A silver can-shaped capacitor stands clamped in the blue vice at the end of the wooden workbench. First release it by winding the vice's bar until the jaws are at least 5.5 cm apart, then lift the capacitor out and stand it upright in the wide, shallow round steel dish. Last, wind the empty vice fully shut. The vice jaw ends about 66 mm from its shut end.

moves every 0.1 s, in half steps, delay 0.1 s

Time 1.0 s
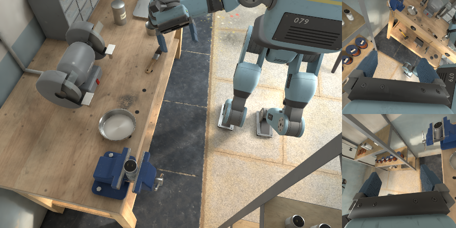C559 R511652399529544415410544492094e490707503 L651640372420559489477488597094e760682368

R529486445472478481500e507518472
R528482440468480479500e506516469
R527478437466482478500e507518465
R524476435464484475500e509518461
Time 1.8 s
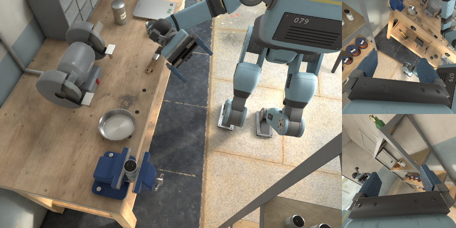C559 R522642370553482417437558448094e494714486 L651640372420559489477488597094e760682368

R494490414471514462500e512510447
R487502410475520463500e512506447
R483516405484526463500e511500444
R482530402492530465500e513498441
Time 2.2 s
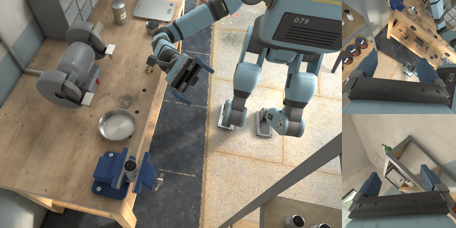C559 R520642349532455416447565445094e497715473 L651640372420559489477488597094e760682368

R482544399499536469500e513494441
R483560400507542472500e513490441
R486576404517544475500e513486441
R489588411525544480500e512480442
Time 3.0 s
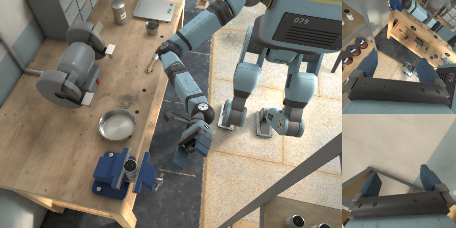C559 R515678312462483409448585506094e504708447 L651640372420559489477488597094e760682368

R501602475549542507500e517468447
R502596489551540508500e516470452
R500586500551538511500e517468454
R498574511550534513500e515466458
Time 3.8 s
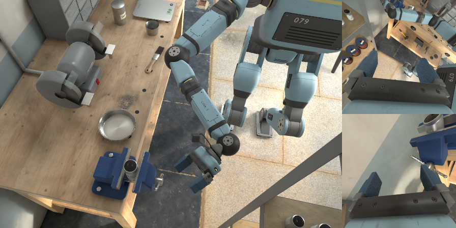C559 R514712314417526450462539583094e511694428 L651640372420559489477488597094e760682368

R494520531537526512500e512472475
R495512529532522509500e511476476
R496508528529520510500e510480483
R495506525525518510500e509482484
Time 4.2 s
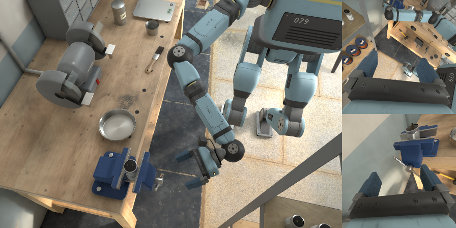C559 R513715321408528472475513596094e514689423 L651640372420559489477488597094e760682368

R495502520519514507500e507486488
R498500515514510504500e505490491
R499500509508508502500e505490491
R500500504503504502500e503496495
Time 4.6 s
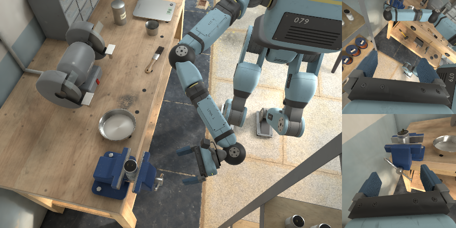C559 R512715325405526484483501599094e515686421 L651640372420559489477488597094e760682368

R499498502502502501500
hold
hold
R485520505499506513460
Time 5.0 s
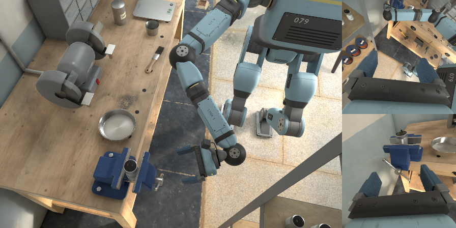C559 R512715325405526485484500599094e515686421 L651640372420559489477488597094e760682368

R470540513497514529460
R463546516497516533460
R462544517498514531460
R457540526499512518460
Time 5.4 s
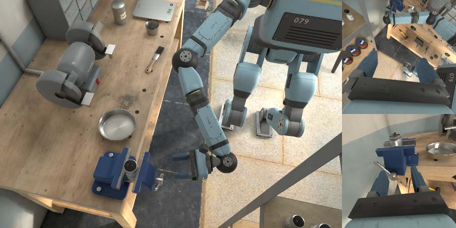C559 R504724328400503495495499600035e518692420 L651640372420559489477488597094e760682368

R456540532499510502465
R463552532499508490500
R474562524500504484500
R489566503499500481500
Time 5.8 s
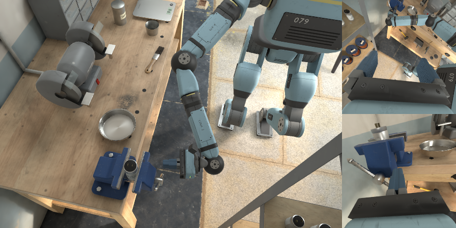C559 R496736334400508501501500600000e517697424 L651640372420559489477488597094e760682368

R496562479499496481500
R497556445500486484500
R492546417501478487500
R490522397501474494500
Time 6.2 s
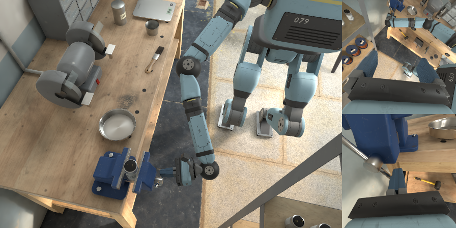C559 R494748324402520493493500600000e525702419 L651640372420559489477488597094e760682368

R491492391500474504500
R493458399497474512500
R499434418497478517500
R496414470497490521500e486460492
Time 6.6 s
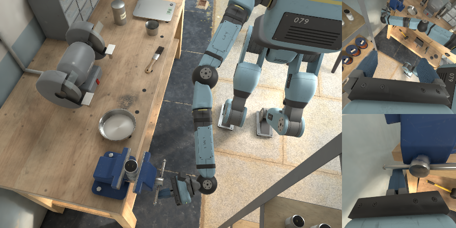C559 R492742304403512477477500597000e539700409 L651641371420560489477487597094e760682368

R500400512494500522500e449454512
R504410549495510520500e431460527
R510434579497520517500
R512468599499526509500
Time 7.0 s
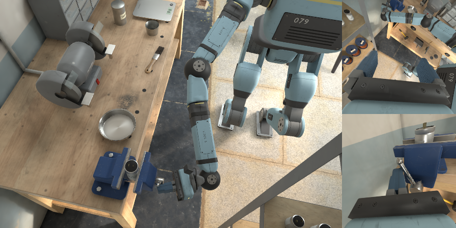C559 R494725313401498483483500599000e525692414 L651641372420559489477487597094e760682368

R513502606500528500500
R513534602501526491500
R509560584501520482500
R509584533501510478500
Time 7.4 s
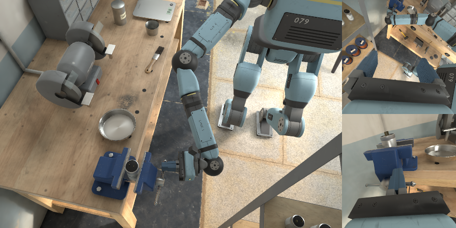C559 R497730333400504499499501600000e517695423 L651640373420559489477488597094e760682368

R504598489502500476500e525534493
R501586450503488479500e543526474
R497562422503480483500
R492528401501474491500
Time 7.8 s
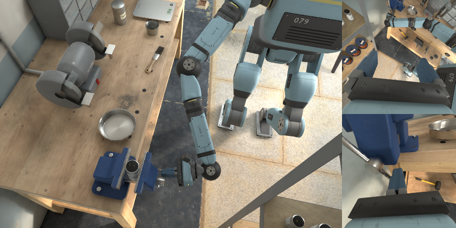C559 R496747324402519493493500600000e526701418 L651640372420559489477488597094e760682368

R493498392499472502500
R493462399498474511500
R498436416499478518500
R496416467497490521500
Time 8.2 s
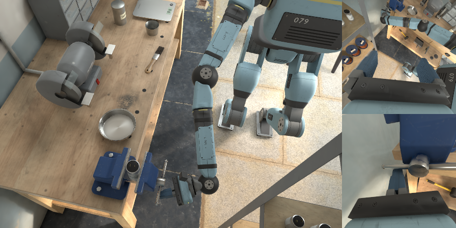C559 R494742304403512477477500597000e539699408 L651641371420560489477487597094e760682368

R499400509493500524500
R504408546494510522500e434458527
R508434578497520517500e427464539
R512470599500524507500
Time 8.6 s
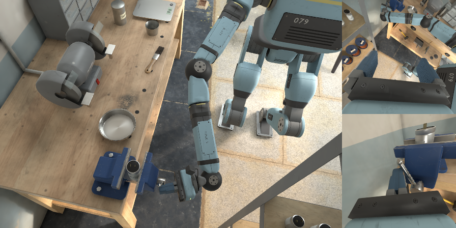C559 R495725313401497483483500599000e526692414 L651641371420559489477487597094e760682368

R514502607501526498500
R515534603501526491500
R511560585500522484500
R509584533501510478500
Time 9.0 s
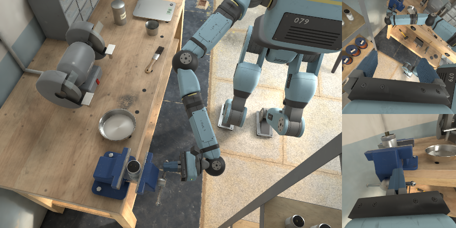C559 R498730332400504499499501600000e517695422 L651640373420559489477488597094e760682368

R504600493503500474500
R499588453502490476500
R496564431501484482500
R501536450502488489500
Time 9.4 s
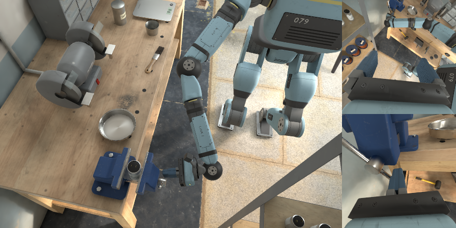C559 R497747324402519494494501600000e525702418 L651640372420559489477488597094e760682368

R505516480
hold
hold
R493494452499488502500
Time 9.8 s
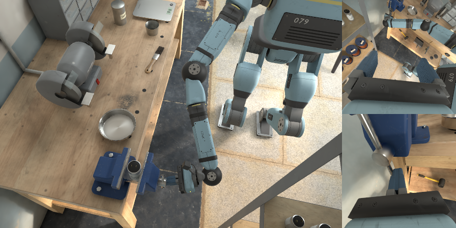C559 R498749322403521492492500600000e527703417 L651640372420559489477488597094e760682368

R487484407499476506500
R487454398499474513500
R493436420499480518500
R495418465497490521500e500462484
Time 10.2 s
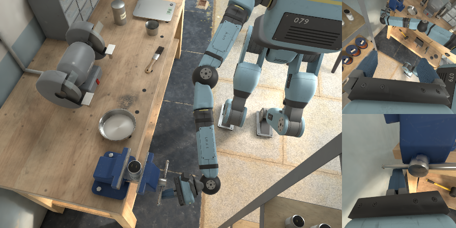C559 R495742304403513477477499597000e539700408 L651641371420560489477487597094e760682368

R499404506493500524500
R503408543494510522500
R508432578497518517500
R512466599499524509500
